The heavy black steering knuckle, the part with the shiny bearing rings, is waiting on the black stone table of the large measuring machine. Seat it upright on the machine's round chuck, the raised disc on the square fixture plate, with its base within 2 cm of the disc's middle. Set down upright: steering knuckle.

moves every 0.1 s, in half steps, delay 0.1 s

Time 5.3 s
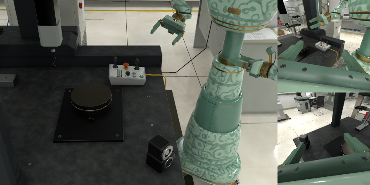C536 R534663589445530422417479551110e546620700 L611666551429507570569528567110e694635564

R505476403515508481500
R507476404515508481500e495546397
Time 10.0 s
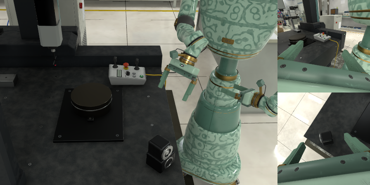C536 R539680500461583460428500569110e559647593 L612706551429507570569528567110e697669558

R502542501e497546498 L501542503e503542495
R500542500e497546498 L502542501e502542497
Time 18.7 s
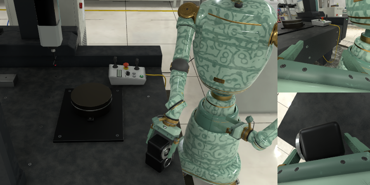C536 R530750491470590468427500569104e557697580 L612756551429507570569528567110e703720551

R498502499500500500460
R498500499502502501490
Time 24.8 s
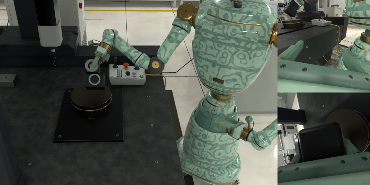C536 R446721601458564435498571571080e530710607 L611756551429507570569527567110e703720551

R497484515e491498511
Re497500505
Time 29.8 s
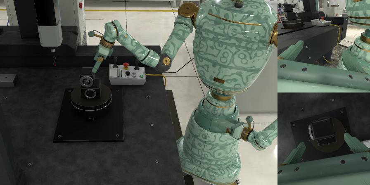C536 R453703590456590499497500600110e536694586 L612756551429507570569528567110e703720551

R509474501
hold
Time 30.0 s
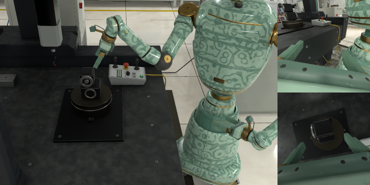C536 R455697591456590499497500600110e537690584 L612756551429507570569528567110e703720551

hold
hold
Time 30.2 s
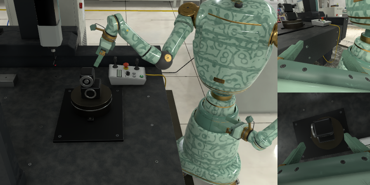C536 R455696591456590499497500600110e537689583 L612756551429507570569528567110e703720551

hold
hold
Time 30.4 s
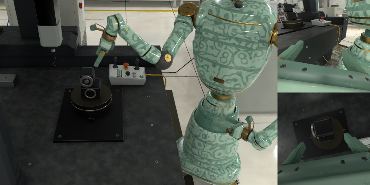C536 R455696591456590499497500600110e537689583 L612756551429507570569528567110e703720551

hold
hold
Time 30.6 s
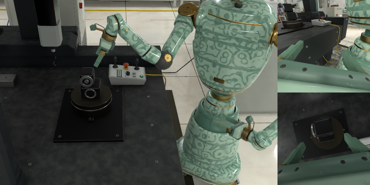C536 R455696591456590499497500600110e537689583 L612756551429507570569528567110e703720551

hold
hold
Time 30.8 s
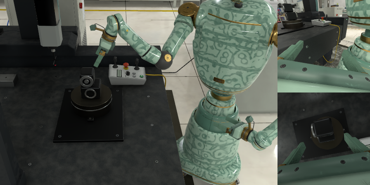C536 R455696591456590499497500600110e537689583 L612756551429507570569528567110e703720551

hold
hold
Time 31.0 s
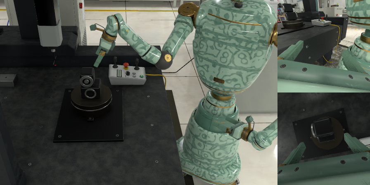C536 R455696591456590499497500600110e537689583 L612756551429507570569528567110e703720551

hold
hold
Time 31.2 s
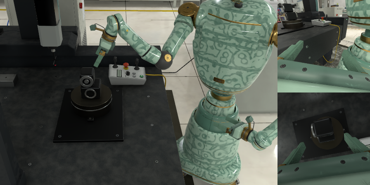C536 R455696591456590499497500600110e537689583 L612756551429507570569528567110e703720551

hold
hold
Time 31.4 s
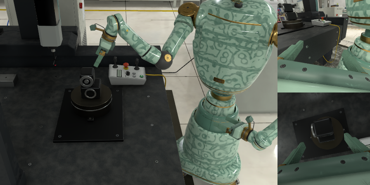C536 R455696591456590499497500600110e537689583 L612756551429507570569528567110e703720551

hold
hold
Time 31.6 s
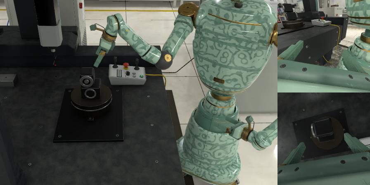C536 R455696591456590499497500600110e537689583 L612756551429507570569528567110e703720551

done
